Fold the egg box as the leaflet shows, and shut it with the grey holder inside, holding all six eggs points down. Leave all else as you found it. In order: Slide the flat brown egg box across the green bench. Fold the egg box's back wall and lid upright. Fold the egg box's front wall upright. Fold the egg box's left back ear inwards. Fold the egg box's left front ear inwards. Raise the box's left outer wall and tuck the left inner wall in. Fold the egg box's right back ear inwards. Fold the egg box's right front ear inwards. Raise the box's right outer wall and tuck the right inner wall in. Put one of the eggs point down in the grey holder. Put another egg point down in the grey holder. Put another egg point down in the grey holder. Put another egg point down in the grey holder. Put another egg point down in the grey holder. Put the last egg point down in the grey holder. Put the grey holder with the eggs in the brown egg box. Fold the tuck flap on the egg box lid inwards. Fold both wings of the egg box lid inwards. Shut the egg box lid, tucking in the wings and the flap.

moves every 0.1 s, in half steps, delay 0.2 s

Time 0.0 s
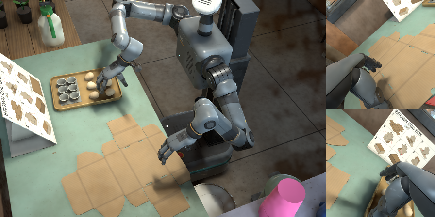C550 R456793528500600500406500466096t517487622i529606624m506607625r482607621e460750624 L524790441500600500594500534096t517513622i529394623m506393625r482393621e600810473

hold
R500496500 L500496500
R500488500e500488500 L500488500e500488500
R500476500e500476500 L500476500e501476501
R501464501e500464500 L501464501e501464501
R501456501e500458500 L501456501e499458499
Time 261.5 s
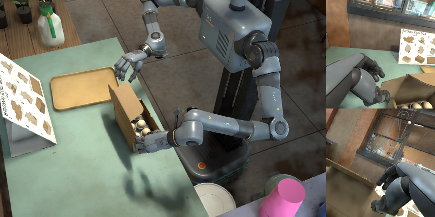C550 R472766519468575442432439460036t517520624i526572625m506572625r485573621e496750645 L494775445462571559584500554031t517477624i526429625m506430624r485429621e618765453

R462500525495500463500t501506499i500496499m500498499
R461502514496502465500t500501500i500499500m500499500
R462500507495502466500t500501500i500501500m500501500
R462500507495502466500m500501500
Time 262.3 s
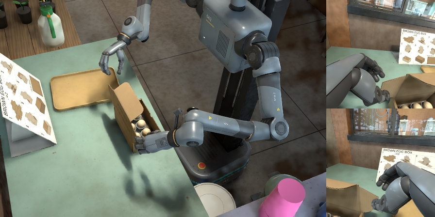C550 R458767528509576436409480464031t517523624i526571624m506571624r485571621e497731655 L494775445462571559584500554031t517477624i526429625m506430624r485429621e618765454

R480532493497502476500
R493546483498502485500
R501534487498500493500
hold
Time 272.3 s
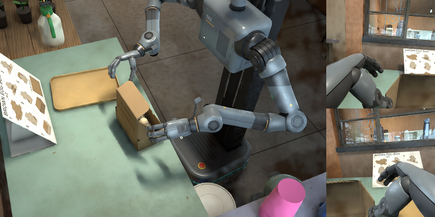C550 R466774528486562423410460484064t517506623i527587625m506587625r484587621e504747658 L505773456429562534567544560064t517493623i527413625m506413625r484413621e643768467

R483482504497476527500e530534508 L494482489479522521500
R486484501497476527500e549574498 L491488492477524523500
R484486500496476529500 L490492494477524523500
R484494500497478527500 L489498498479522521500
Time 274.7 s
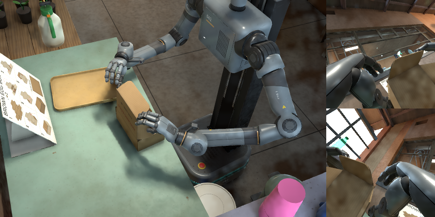C550 R463774516483548414486412454064t517506623i527587625m506587625r484587621e534791625 L495774461417548528547588490064t516494623i527413625m506413625r484413621e631760454

R525500474518510492500e418450572 L492500536497490482500
R520502478514490493500e412450551 L488502535497510482500t501500500
R510504482512474495500e441472509 L485504529498526485500
R509502481514466493500t501501500e457486486 L486504522498534487500t502500500
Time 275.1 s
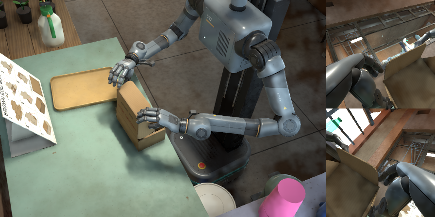C550 R467774513470557424474418449065t516506623i527587625m506587625r484587621e530786635 L495774466419557513557582497064t516494623i527413625m506413625r484413621e635772465

R509502481512466495500e460488478 L490504518499536489500
R509504490507464495500 L495506514499536492500
R510506498503464497500t501502501 L502508513500536497500t502500501
R511508502497464500500 L508510509503536503500t502499501
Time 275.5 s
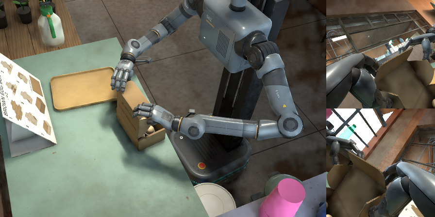C550 R470776509492566425486425436066t517505623i527587625m506587625r484587621e518782633 L492775472431566530563575480064t516494623i527413625m506413625r484413621e625746445

R514510502494466500500 L512510508504534504500
R510508501496480499500t500503500 L509508505503522503500
R504502498497492500500i500497500m500499500r500496500
R503502500t500506500i500495500m500498500r500495500
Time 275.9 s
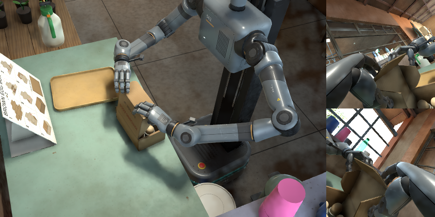C550 R473777510509564424501424435066t517505624i527588625m506587625r484587621e516782629 L494777474439565546556576467065t517494624i527413625m506413625r484413621e618738441

hold
Rt500507500m500498500r500497500
Ri500495500m500498500r500497500
Rm500498500 Lt500499499
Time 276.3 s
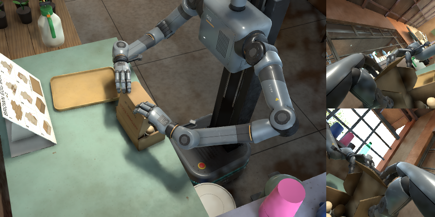C550 R474777510512563424503423436064t517506624i527587625m506586625r484583621e516783628 L495777474440564548555576466064t517494624i527413625m506413625r484413621e617737441

Rt500503500r500498500
Rt500501500i500497500 Lt500498499
R506506502499490499500 L504504504502508504500
R512512508497476500500t501500500 L513510509503520505500
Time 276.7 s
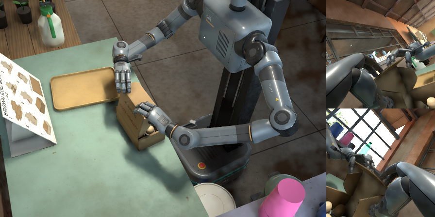C550 R474777510512563424503423436060t517508624i527587624m506584625r484580621e516783628 L495777474440564548555576466065t517494623i527413625m506413625r484413621e617737441

R515516508497468500500t501500500 L518514510503528503500t501498501
R515516508497468500500m500501500 L516516509503530503500
R515518508499468499500i500498500 L515518510503532503500t501497501
R516518509499468499500 L515518510501532501500
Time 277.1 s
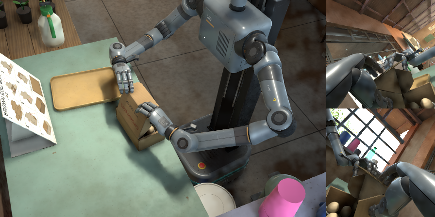C550 R476779511523562425512422439062t517507624i527587624m506584625r484580621e514782626 L497779476445562556548578460065t517494623i527413625m506413625r484413621e614738441

R512512505500478500500 L509512508500522500500
hold
hold
R509510502503486500500 L507506507499514499500
